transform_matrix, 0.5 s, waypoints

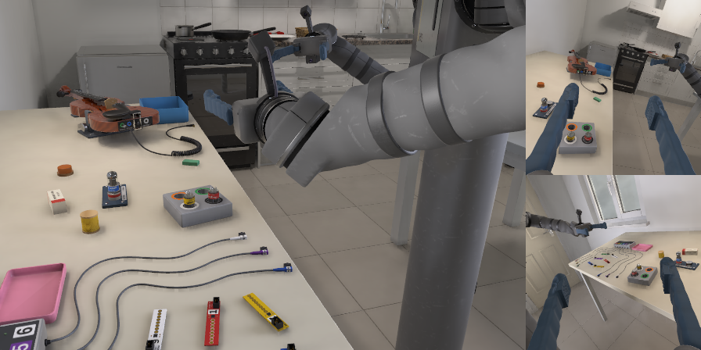R 364 -246 282, 26 96 -7, 96 -26 -13, 124. L 411 253 274, 41 -91 -2, -91 -41 9, 94. Camera 298 943 420, 12 -92 -36, -99 -13 1
right matrix: 0.142 0.956 0.256 0.364 0.033 -0.263 0.964 -0.246 0.989 -0.128 -0.069 0.282; gripper: 0.124
left matrix: 0.088 -0.907 0.412 0.411 0.015 -0.413 -0.911 0.253 0.996 0.087 -0.023 0.274; gripper: 0.094

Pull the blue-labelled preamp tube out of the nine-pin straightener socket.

right matrix: 0.142 0.956 0.257 0.364 0.033 -0.264 0.964 -0.246 0.989 -0.128 -0.069 0.282
left matrix: 0.036 -0.952 0.303 0.542 -0.204 -0.304 -0.931 0.202 0.978 -0.028 -0.206 0.215; gripper: 0.076
